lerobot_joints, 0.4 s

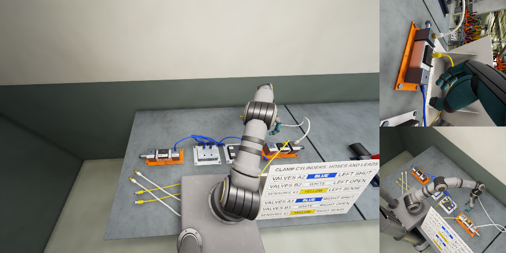R joints 20 54 -17 63 -24 101 88, 367 -284 978, -47 32 -82, -64 -76 7, 24, tips 13 21 104, 20 58 106, 5 57 105. Torso joints 582. Base. Camera 13 154 1544, 59 -3 -81, -6 -100 0
{"j1.pos": 19.9, "j2.pos": 53.9, "j3.pos": -17.0, "j4.pos": 62.6, "j5.pos": -23.8, "j6.pos": 101.2, "j7.pos": 87.9, "grip.pos": 29, "thumb_x.pos": 12.8, "thumb_y.pos": 21.1, "thumb_z.pos": 104.4, "index_x.pos": 20.1, "index_y.pos": 57.5, "index_z.pos": 105.6, "middle_x.pos": 5.4, "middle_y.pos": 57.4, "middle_z.pos": 105.3, "t1.pos": 581.7, "forward.pos": 0.0, "left.pos": 0.0, "turn_left.pos": 0.0}

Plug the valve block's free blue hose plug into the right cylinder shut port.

{"j1.pos": 13.6, "j2.pos": 48.7, "j3.pos": -23.3, "j4.pos": 77.2, "j5.pos": -17.6, "j6.pos": 97.7, "j7.pos": 121.6, "grip.pos": 30, "thumb_x.pos": 12.2, "thumb_y.pos": 21.1, "thumb_z.pos": 104.6, "index_x.pos": 20.1, "index_y.pos": 57.6, "index_z.pos": 105.5, "middle_x.pos": 5.3, "middle_y.pos": 57.5, "middle_z.pos": 105.3, "t1.pos": 581.6, "forward.pos": -0.1, "left.pos": -0.1, "turn_left.pos": 0.0}
